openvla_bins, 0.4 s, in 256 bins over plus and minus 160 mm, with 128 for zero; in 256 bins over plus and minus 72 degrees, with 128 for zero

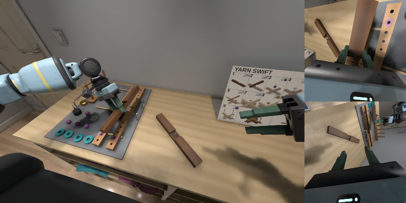R 278 61 295, -71 24 66, -57 -74 -35, 56. L -159 41 483, 41 83 37, -80 14 58, 40. Base. Head 14 43. Camera 488, 0 -73 -68

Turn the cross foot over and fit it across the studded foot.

58 94 149 153 106 169 130 199 122 79 111 160 109 0 128 128 128 128 128
